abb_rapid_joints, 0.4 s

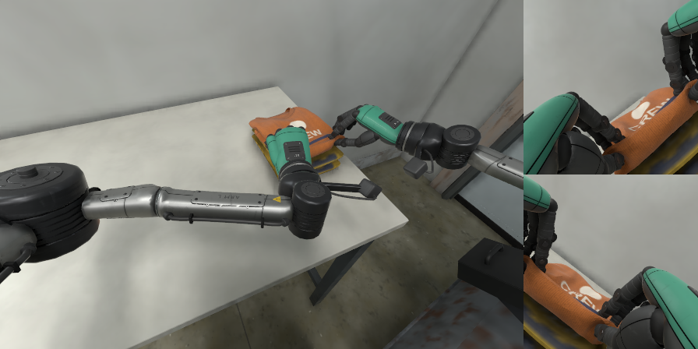R joints 50 74 -52 105 144 -15 -68, 590 -220 87, 46 46 -76, 60 48 64, 2, tips 19 35 124, 23 52 126, 4 51 126, -12 47 122, -28 49 109. L joints 82 10 -94 105 -8 -95 96, 543 -100 86, 65 -3 -76, -76 -4 -65, 2, tips 14 -34 124, 26 -50 126, 5 -52 127, -13 -47 122, -28 -49 109. Torso joints 180. Base. Head -4 36. Camera 176 -6 422, 67 -6 -74, -7 -100 1
T_ROB_R: MoveAbsJ [50.4,73.7,-51.5,104.9,143.6,-14.9,-68.4], vmax, fine, tool0;
T_ROB_R: g_MoveTo 2.0;
T_ROB_R: Set_thumb [18.6,35.0,124.4];
T_ROB_R: Set_index [23.1,52.3,126.2];
T_ROB_R: Set_middle [3.9,51.5,126.0];
T_ROB_R: Set_ring [-12.4,47.2,121.6];
T_ROB_R: Set_little [-27.9,48.7,108.9];
T_ROB_L: MoveAbsJ [81.7,10.4,-93.9,105.1,-8.2,-95.2,95.8], vmax, fine, tool0;
T_ROB_L: g_MoveTo 2.3;
T_ROB_L: Set_thumb [14.0,-33.7,124.2];
T_ROB_L: Set_index [25.6,-50.4,125.8];
T_ROB_L: Set_middle [4.8,-51.5,127.0];
T_ROB_L: Set_ring [-12.8,-47.4,122.0];
T_ROB_L: Set_little [-27.6,-49.2,108.8];
Set_torso [180.2];
Set_base [0.0,0.0,0.0];
Set_head [-3.9,36.1];

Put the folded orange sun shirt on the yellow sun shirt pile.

T_ROB_R: MoveAbsJ [39.7,74.2,-42.2,106.4,144.9,-15.4,-71.8], vmax, fine, tool0;
T_ROB_R: g_MoveTo 0.0;
T_ROB_R: Set_thumb [17.7,55.8,116.1];
T_ROB_R: Set_index [20.0,37.8,120.1];
T_ROB_R: Set_middle [4.4,45.0,122.5];
T_ROB_R: Set_ring [-12.4,47.9,121.6];
T_ROB_R: Set_little [-27.8,49.3,108.9];
T_ROB_L: MoveAbsJ [80.2,9.3,-95.3,105.4,-9.9,-96.8,96.7], vmax, fine, tool0;
T_ROB_L: g_MoveTo 0.2;
T_ROB_L: Set_thumb [17.3,-54.8,116.4];
T_ROB_L: Set_index [19.8,-36.4,119.7];
T_ROB_L: Set_middle [4.3,-42.2,121.9];
T_ROB_L: Set_ring [-12.7,-47.6,121.7];
T_ROB_L: Set_little [-27.8,-49.5,108.7];
Set_base [0.1,-0.2,0.0];
